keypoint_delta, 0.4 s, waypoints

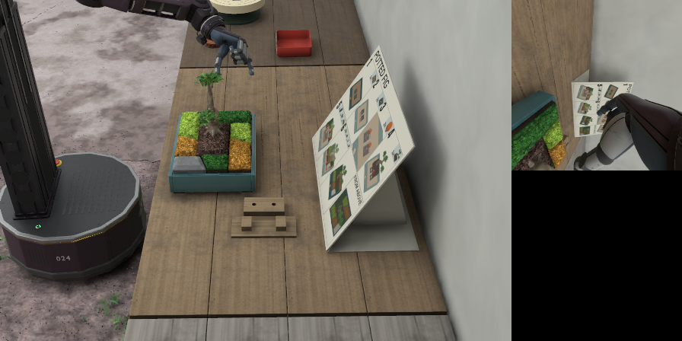R -69 780 1474, 1 56 -83, 100 0 1, 50, tips 13 -3 104, 13 82 106, 5 37 62, -8 34 55, -18 33 50. Base. Camera 957, -1 59 80, 100 2 0

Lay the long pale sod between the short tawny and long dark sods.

done
